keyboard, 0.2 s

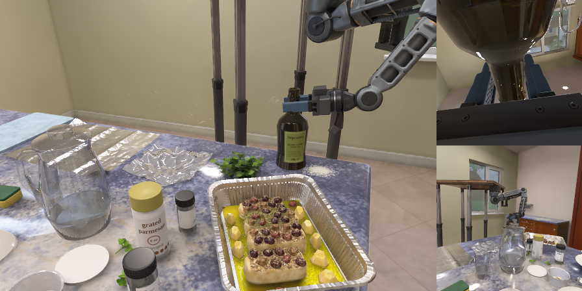R 199 323 950, -96 13 26, -26 2 -96, 41. Camera 528, -2 43 90, 100 4 0

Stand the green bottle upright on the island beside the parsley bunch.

> z28
